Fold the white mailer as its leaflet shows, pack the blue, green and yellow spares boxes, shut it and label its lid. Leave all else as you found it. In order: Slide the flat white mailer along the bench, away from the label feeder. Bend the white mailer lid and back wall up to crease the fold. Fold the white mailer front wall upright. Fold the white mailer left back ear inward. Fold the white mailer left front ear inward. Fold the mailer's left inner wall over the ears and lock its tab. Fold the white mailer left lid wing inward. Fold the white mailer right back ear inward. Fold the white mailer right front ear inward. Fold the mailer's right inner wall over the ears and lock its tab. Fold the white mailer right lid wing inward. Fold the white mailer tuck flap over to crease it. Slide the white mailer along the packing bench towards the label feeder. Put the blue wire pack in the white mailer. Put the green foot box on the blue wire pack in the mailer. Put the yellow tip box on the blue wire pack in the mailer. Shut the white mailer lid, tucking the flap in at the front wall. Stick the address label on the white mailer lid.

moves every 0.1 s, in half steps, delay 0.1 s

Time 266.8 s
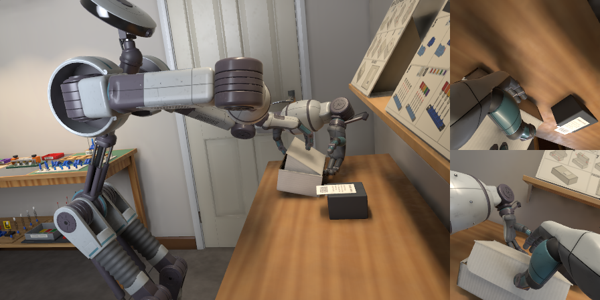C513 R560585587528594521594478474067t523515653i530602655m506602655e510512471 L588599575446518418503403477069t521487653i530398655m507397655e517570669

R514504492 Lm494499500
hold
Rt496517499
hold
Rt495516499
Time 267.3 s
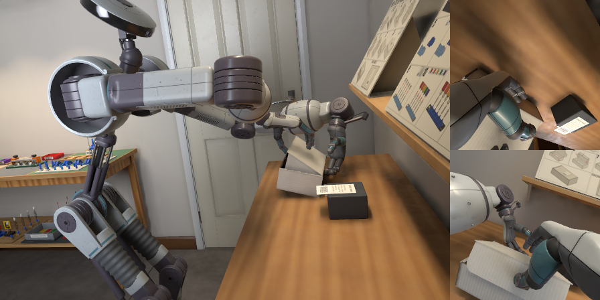C513 R560585586527594521594479474068t523514653i530602655m506602655e510512470 L589599575446518418502403477069t521487653i530398655m507397655e517571669

R507508495t495517498 Lm494500500
R502514497
R497520498 Lm494500500
R496522500t495517498
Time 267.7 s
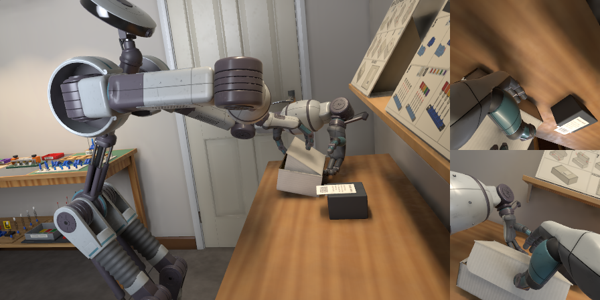C513 R559586587527594521594479474068t523514653i530602655m506602655e510513471 L588600575446518418503403477069t521487653i530398655m506397655e517571669

R493524500t494517498
R491526499
R491524499e504510509
R493518500t495515499
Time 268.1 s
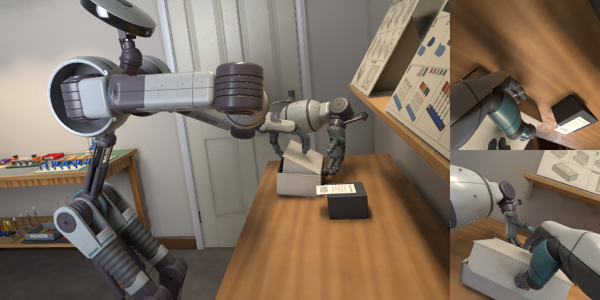C513 R555590588528594521594478474066t520515653i530602655m506602655e510517472 L588600575445518418503403477068t521487653i530398655m504398654e517571669

R496508500 L496500502502500504500m497499500
R498502499 L496500502
R504492498t498512499 Lm498499500
R509482496t499510499
